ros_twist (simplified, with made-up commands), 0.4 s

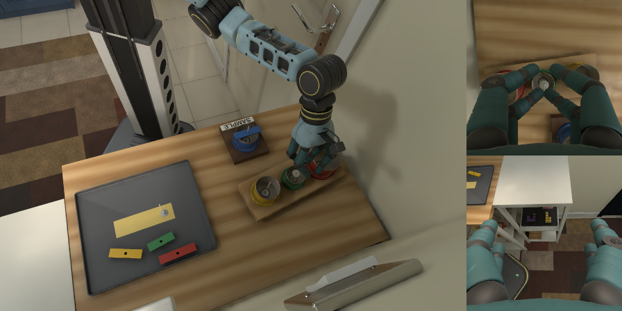R 391 -289 248, 60 48 -65, 59 -81 -5, 112, tips 19 -66 131, 19 66 131, -19 66 131, -19 -66 131. L 230 646 155, 33 23 -92, 58 -82 0, 12, tips 19 14 131, 19 -14 131, -19 -8 130, -19 7 130. Base. Camera 546 514 734, -45 -7 -89, -27 96 6

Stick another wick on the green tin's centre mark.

right_twist: {linear: {x: 0.000, y: 0.000, z: 0.000}, angular: {x: 0.00, y: 0.00, z: 0.00}}
right_gripper: {position: 0.112}
right_thumb: {thumb_x: 0.000, thumb_y: 0.000, thumb_z: 0.000}
right_index: {index_x: 0.000, index_y: 0.000, index_z: 0.000}
right_middle: {middle_x: 0.000, middle_y: 0.000, middle_z: 0.000}
right_ring: {ring_x: 0.000, ring_y: 0.000, ring_z: 0.000}
left_twist: {linear: {x: -0.001, y: 0.001, z: -0.016}, angular: {x: 0.01, y: 0.00, z: 0.01}}
left_gripper: {position: 0.012}
left_thumb: {thumb_x: 0.000, thumb_y: 0.000, thumb_z: 0.000}
left_index: {index_x: 0.000, index_y: 0.000, index_z: 0.000}
left_middle: {middle_x: 0.000, middle_y: 0.000, middle_z: 0.000}
left_ring: {ring_x: 0.000, ring_y: 0.000, ring_z: 0.000}
cmd_vel: {linear: {x: 0.000, y: 0.000}, angular: {z: 0.000}}
